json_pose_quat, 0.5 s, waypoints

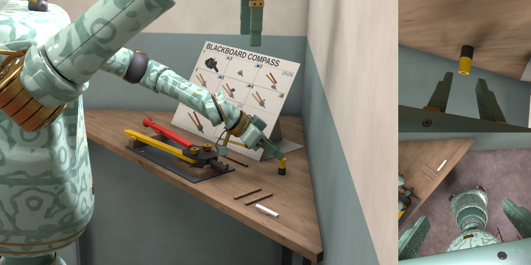R 472 -86 444, 0 0 -100, -10 -100 0, 110. L 639 227 65, 79 0 -62, 2 100 2, 36. Base. Camera 169 -1223 662, 17 93 -34, 98 -17 0
{"right": {"position": [0.472, -0.086, 0.444], "rotation": [0.001, 0.999, -0.048, -0.002], "gripper": 0.110}, "left": {"position": [0.639, 0.227, 0.065], "rotation": [0.439, 0.012, 0.899, 0.005], "gripper": 0.036}, "base": [0.000, 0.000, 0.000]}

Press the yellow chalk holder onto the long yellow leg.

{"left": {"position": [0.651, 0.224, 0.020]}}
